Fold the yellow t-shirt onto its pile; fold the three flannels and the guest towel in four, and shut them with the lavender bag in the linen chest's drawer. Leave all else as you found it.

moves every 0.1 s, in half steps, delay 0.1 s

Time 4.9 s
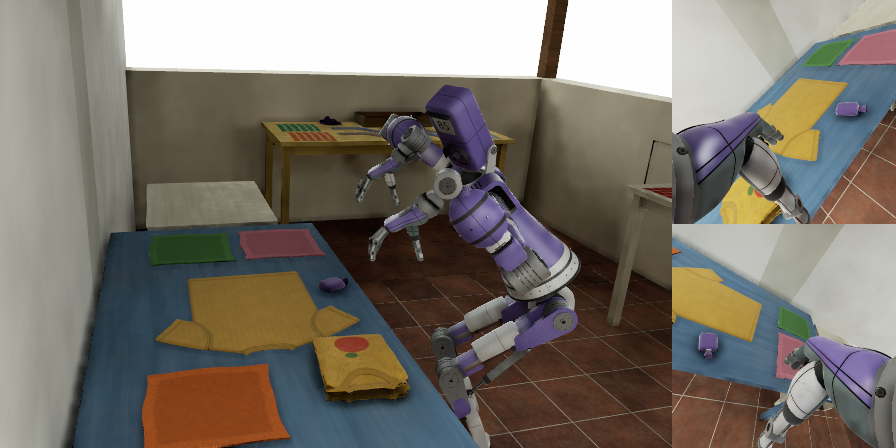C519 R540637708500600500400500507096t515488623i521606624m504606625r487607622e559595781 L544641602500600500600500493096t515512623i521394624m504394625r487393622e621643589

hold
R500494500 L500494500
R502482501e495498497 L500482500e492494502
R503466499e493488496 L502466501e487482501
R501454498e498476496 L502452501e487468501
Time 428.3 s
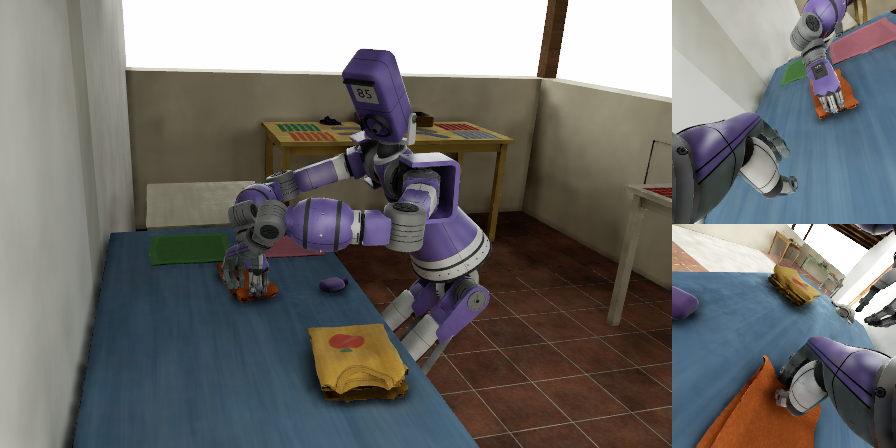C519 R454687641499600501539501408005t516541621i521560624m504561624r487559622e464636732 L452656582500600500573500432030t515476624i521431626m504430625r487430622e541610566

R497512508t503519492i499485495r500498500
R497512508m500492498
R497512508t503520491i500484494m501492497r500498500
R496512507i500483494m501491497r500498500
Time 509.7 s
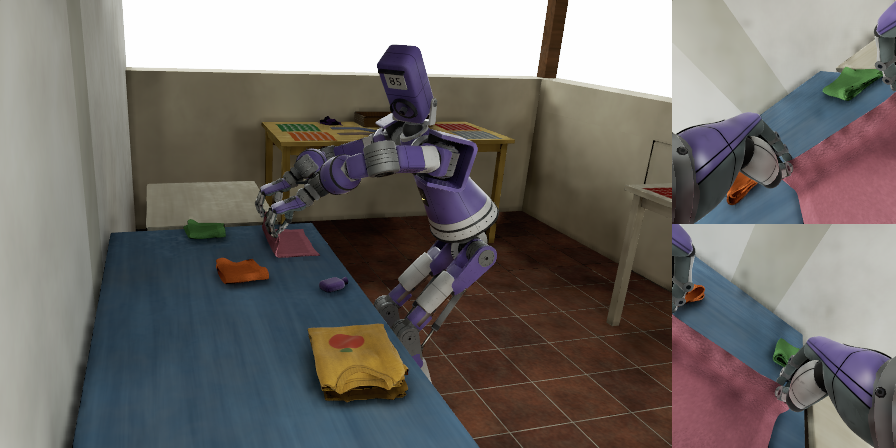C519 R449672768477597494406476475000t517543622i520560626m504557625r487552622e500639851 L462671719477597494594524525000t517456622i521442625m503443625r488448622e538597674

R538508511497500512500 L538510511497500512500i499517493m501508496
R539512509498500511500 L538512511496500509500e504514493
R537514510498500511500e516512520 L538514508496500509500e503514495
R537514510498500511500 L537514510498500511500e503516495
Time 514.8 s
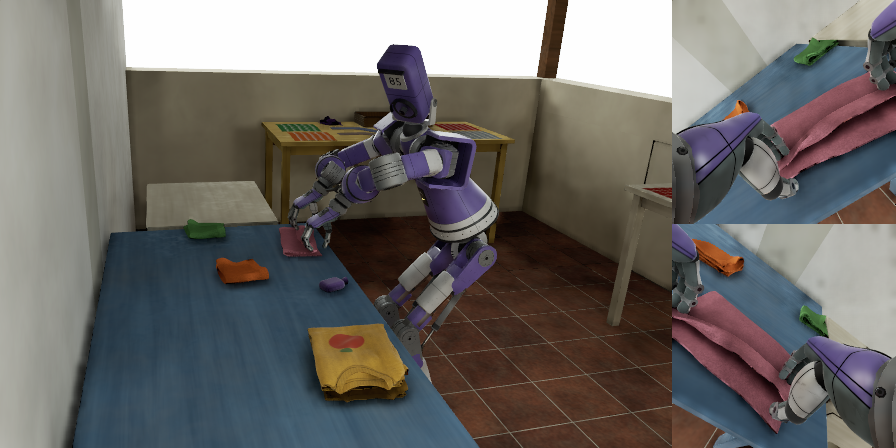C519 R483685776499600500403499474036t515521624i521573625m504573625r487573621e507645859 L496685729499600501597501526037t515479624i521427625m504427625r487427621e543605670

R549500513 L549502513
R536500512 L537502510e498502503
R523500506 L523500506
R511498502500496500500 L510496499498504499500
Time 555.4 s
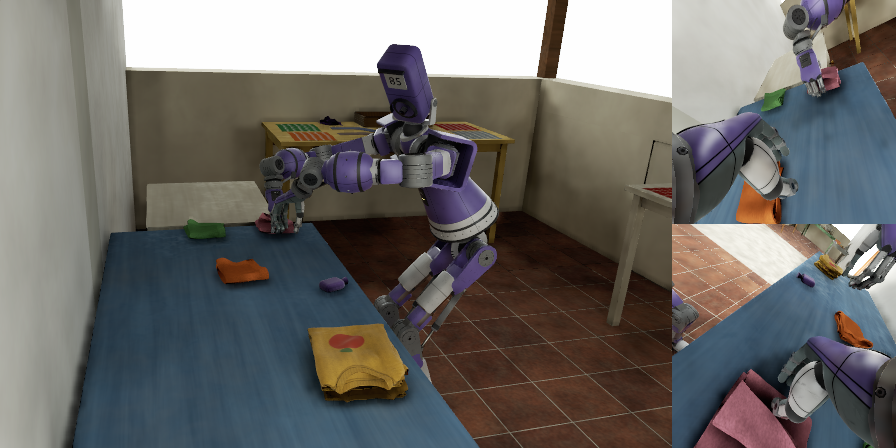C519 R458685769496599516525516405027t515526623i521567624m504570624r488569622e496635841 L473656691500600500573500431036t514479624i521428625m504428626r487427621e560600659

hold
hold
hold
hold
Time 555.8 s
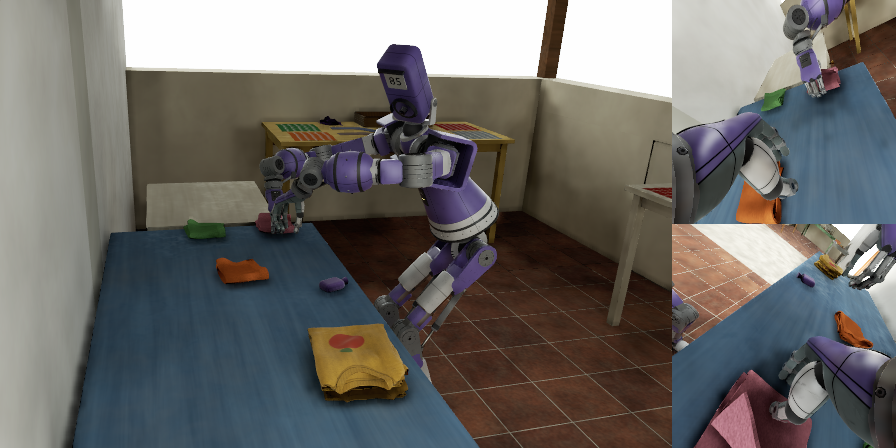C519 R458685769496599516525516405035t515522624i521572625m504572625r488573622e496635841 L473656691500600500573500431036t514479624i521428625m504428626r487427621e560600659

hold
hold
hold
hold
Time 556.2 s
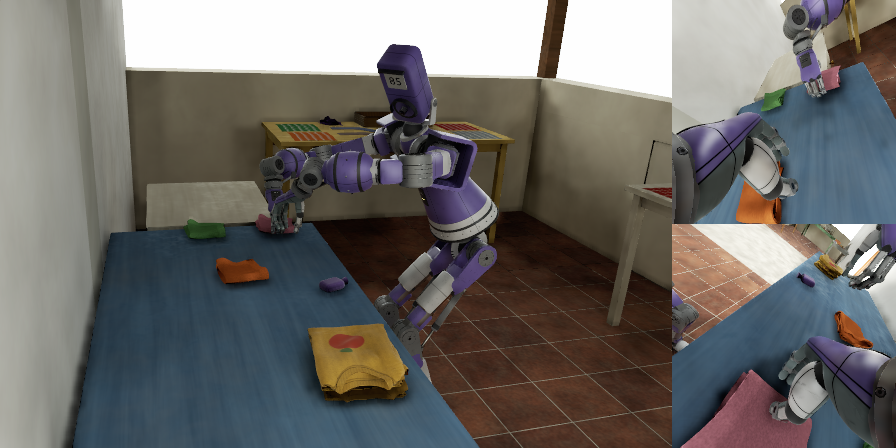C519 R458685769496599516525516405035t515522624i521572625m504572625r488573622e496635841 L473656691500600500573500431036t514479624i521428625m504428626r487427621e560600659

hold
R501500503
R498502506502500501500
R497504508
R497504508
hold
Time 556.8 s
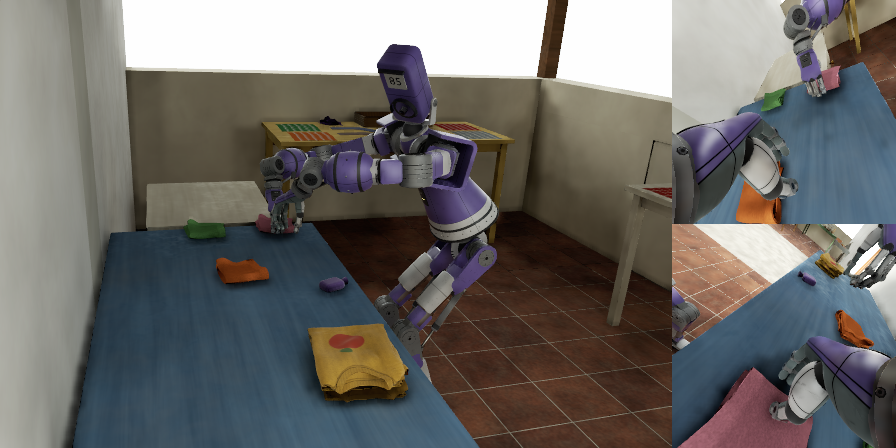C519 R458685771495599516525517405035t515522624i521572625m504572625r488573622e496636842 L473656691500600500573500431036t514479624i521428625m504428626r487427621e560600659

hold
hold
R500502500t500499501
R502504501
R501508503
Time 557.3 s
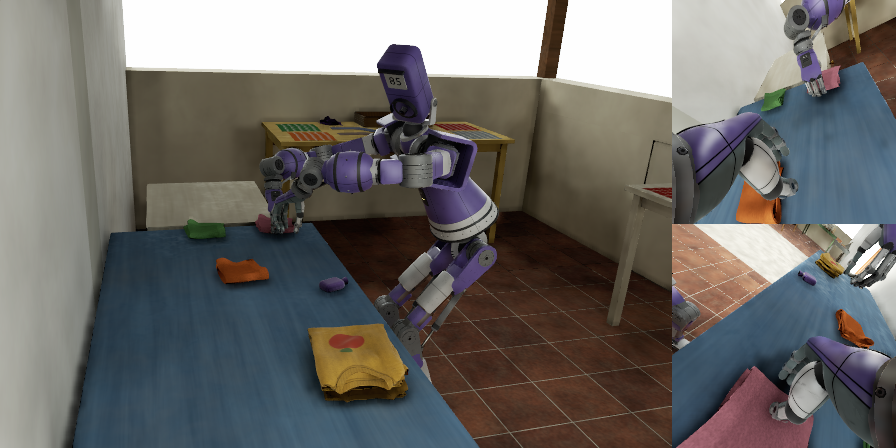C519 R458685771495599516525517405036t515522625i521572625m504572625r488573622e496636842 L473656691500600500573500431036t514479624i521428625m504428626r487427621e560600659

R499508502
R499508502
R499508502
hold
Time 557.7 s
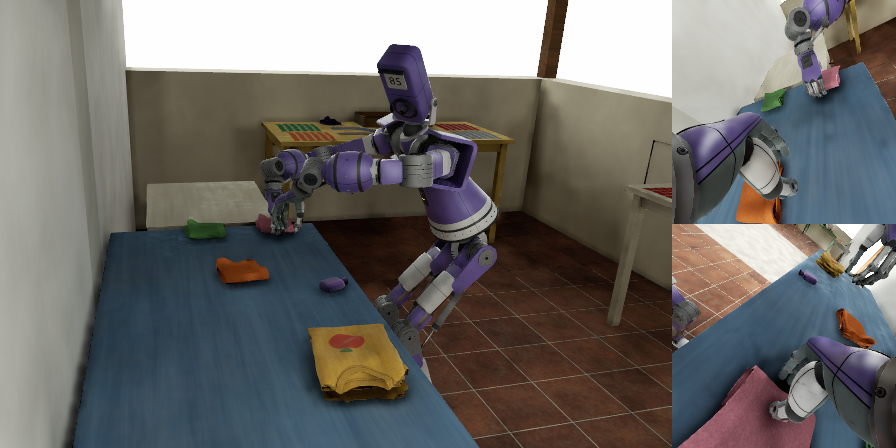C519 R458686771495599516525517405035t515522625i521572625m504572625r488573622e496636842 L473656691500600500573500431036t514479624i521428625m504428626r487427621e560600659

R499506502t500498500
hold
R501508503
Rt500502500i500499500r500496500
R499506504t501509498i500496499m500498499r500494500
R498506506t501500500i500499500m500499500r500497500
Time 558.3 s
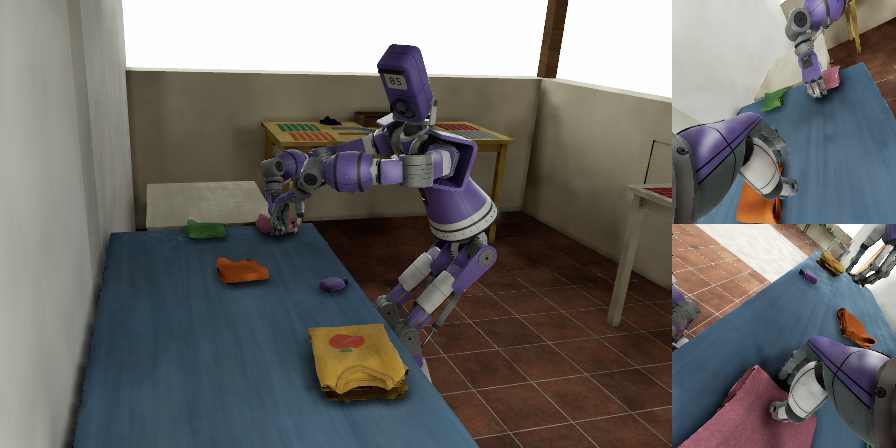C519 R458687771495598517525517405033t515523624i521571625m504572625r488570622e496636843 L473656691500600500573500431036t514479624i521428625m504428626r487427621e560600659

R498506506t501509498i500496499m500497499r500497500
R499506504t500500501i500500501m500499501r500499500
R499506504m500500501r500498500
R499504504t501508499i500496500m500498500r500498500
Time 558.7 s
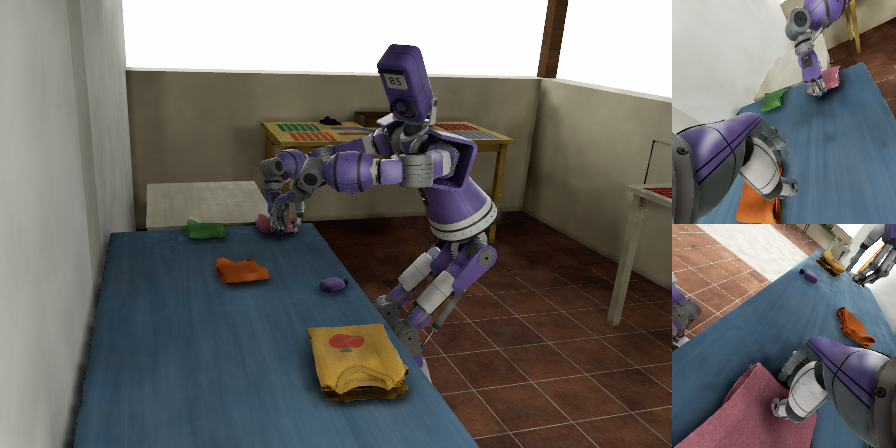C519 R458687772495598517525517405028t515526624i521569625m504570625r488567622e497636843 L473656691500600500573500431036t514479624i521428625m504428626r487427621e560600659

R498506506t500500501i500498500m500498500
R498506506t500503500i500495500m500495500r500497500
R498506506m500496500r500498500
R500506507t500503500i500495500m500495500r500497500
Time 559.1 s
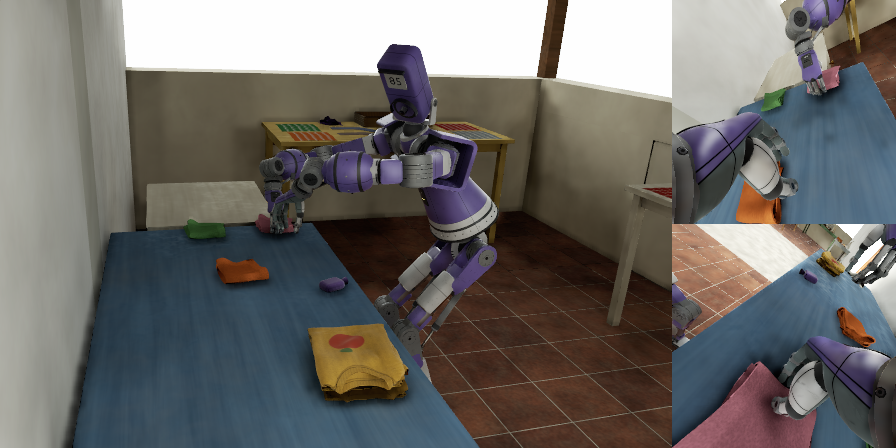C519 R457687773495599517525517405022t515529624i521566625m504567625r488565622e497636843 L473656691500600500573500431036t514479624i521428625m504428626r487427621e560600659

R500506507i500497499m500499499r500496500
R498506506501500498500t501514496i500491497m500496498r500496500
R498506506t503525490i500485494m500493497r500496500
R498506506t503527488i500483494m500492497
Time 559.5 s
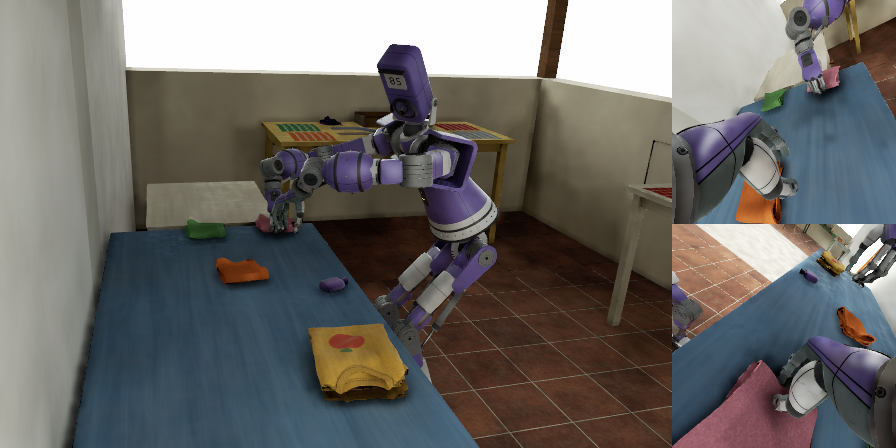C519 R457687774495598517525518405012t516535623i521561624m504563624r488561622e497636844 L473656691500600500573500431036t514479624i521428625m504428626r487427621e560600659

R499508509t502522490
Rt502519492
R500506507m501493498r500498500
R500506507t501519491i499486495
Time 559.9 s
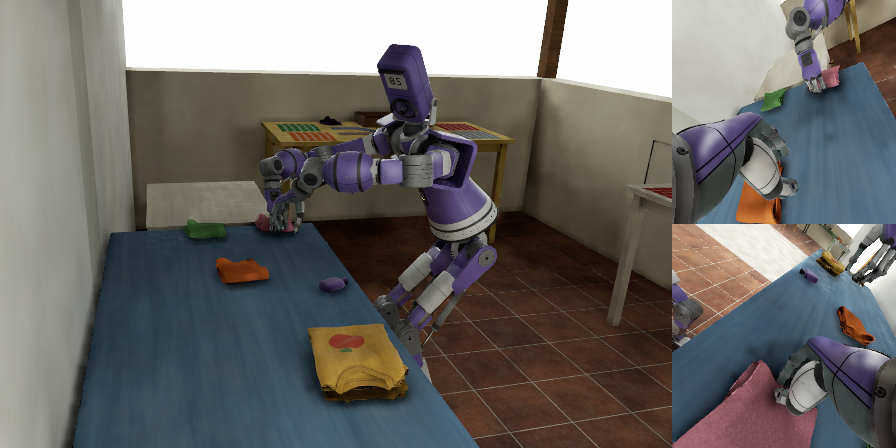C519 R457686775496598517525517405003t517542621i522558624m504561624r488558622e497636844 L473656691500600500573500431036t514479624i521428625m504428626r487427621e560600659

R499508509t501519491m500492498r500498500
R500508507t501520491i498485495
Rr500498500
Rt501521490i499485494m501492497
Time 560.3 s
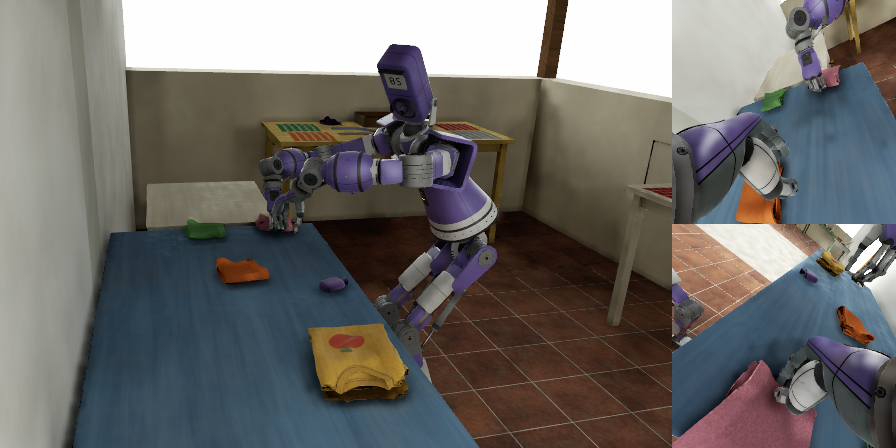C519 R457687776496599517525517405002t517542621i520558625m503560624r488556622e497636845 L473656691500600500573500431036t514479624i521428625m504428626r487427621e560600659

Ri500484494m501491497r500498500
hold
Rt501522490
Ri498484494r500498499
Rm501491496
Rt501523489i498483493
Rm500490496
Rr500499500
hold
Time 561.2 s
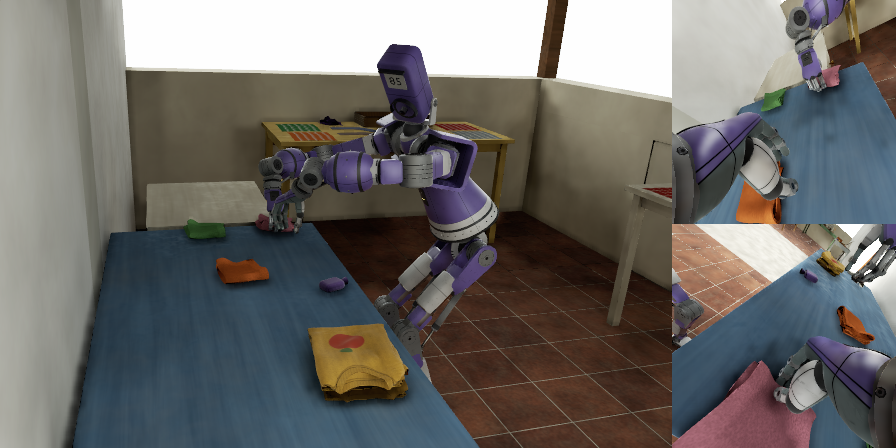C519 R456686776496599517525517405002t517541622i521557625m503559625r488554622e497636845 L473656691500600500573500431036t514479624i521428625m504428626r487427621e560600659

R503502499500500500500
R503494495498500499500r500499500
R503486488494500498500i498483493
R505480482492500497500t502524489
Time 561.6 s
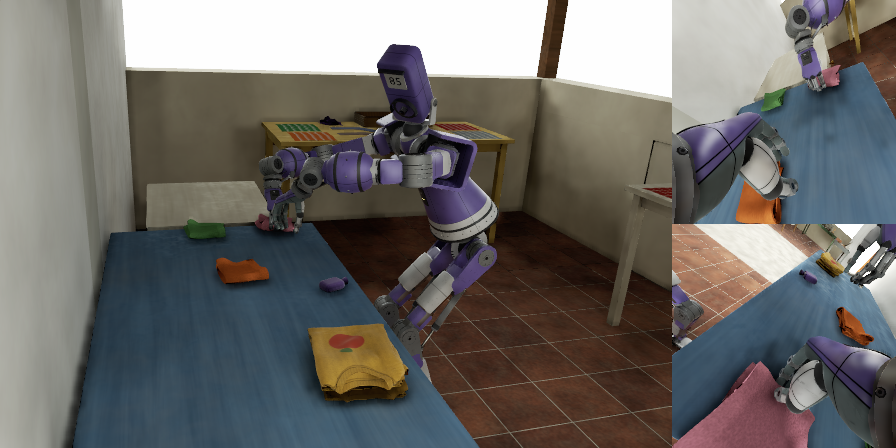C519 R457685774496599515525515405001t517541622i521557625m503558625r488553622e497636845 L472656691500600500573500431036t514479624i521428625m504428626r487427621e560600659

R507476478492500497500t502524489i499482493
R507474476491500499500r500499500
R506472473491500499500i501481492m501491496
R508472474492500497500t503525488m501490496r500499500
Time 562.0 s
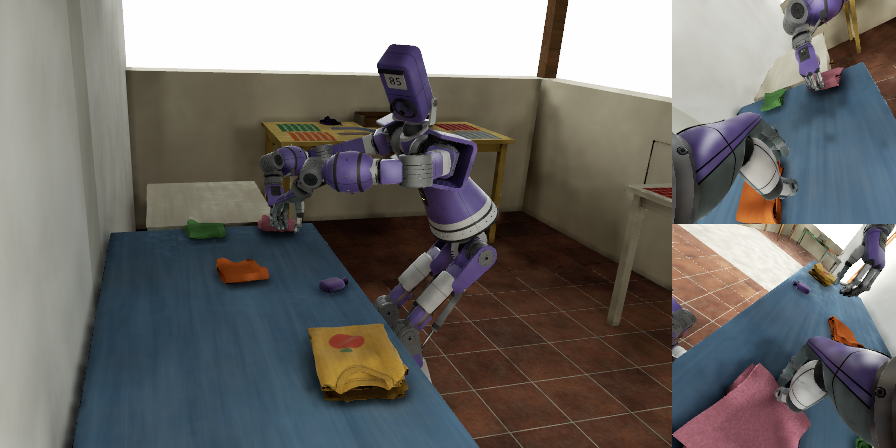C519 R458680769497600509525509404001t516542622i520558626m503558625r488552622e496635844 L473656691500600500573500431036t514479624i521428625m504428626r487427621e560600659

R509472472494500498500
R507474471494500498500r500499500
R507476471494500498500i500480492
R507476471494500498500
